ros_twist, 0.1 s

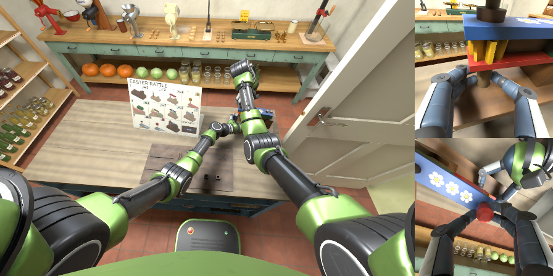R 741 -164 188, 0 2 -100, -47 88 2, 20, tips 0 -19 145, 12 19 146, -12 18 146. L 735 -161 77, 85 -40 -34, -43 -90 -1, 19, tips 0 19 144, 12 -18 146, -12 -17 146. Base. Camera 105 3 820, 54 3 -84, 6 -100 0

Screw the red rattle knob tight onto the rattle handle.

right_twist: {linear: {x: 0.000, y: 0.000, z: 0.000}, angular: {x: 0.01, y: 0.00, z: -1.84}}
right_gripper: {position: 0.005}
right_thumb: {thumb_x: 0.000, thumb_y: 0.000, thumb_z: 0.000}
right_index: {index_x: 0.000, index_y: 0.000, index_z: 0.000}
right_middle: {middle_x: 0.000, middle_y: 0.000, middle_z: 0.000}
left_twist: {linear: {x: 0.000, y: 0.000, z: 0.000}, angular: {x: 0.00, y: 0.00, z: 0.00}}
left_gripper: {position: 0.004}
left_thumb: {thumb_x: 0.000, thumb_y: 0.000, thumb_z: 0.000}
left_index: {index_x: 0.000, index_y: 0.000, index_z: 0.000}
left_middle: {middle_x: 0.000, middle_y: 0.000, middle_z: 0.000}
cmd_vel: {linear: {x: 0.000, y: 0.000}, angular: {z: 0.00}}
